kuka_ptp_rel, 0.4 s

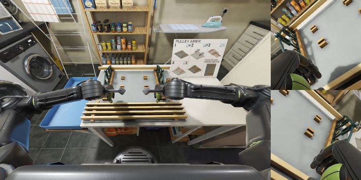R joints 77 47 -86 133 45 -89 85, 409 -130 96, -3 0 -100, 100 1 -3, 18, tips 15 31 125, 21 63 125, 4 63 126, -13 64 121, -28 66 110. L joints 65 47 -72 134 42 -95 79, 406 142 97, -3 0 -100, -100 -1 3, 18, tips 15 -30 125, 21 -63 125, 4 -63 125, -13 -64 121, -27 -66 109. Torso joints 401. Base. Head 0 50. Camera 99 0 546, 64 0 -77, 0 -100 0

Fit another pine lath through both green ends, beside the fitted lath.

R: PTP_REL {A1 -5.23, A2 -0.36, A3 -3.10, A4 -2.17, A5 -7.27, A6 3.49, A7 0.44}
R: GRIP(17.4)
L: PTP_REL {A1 -5.27, A2 0.14, A3 -3.34, A4 -2.08, A5 -7.38, A6 4.36, A7 0.45}
L: GRIP(18.4)
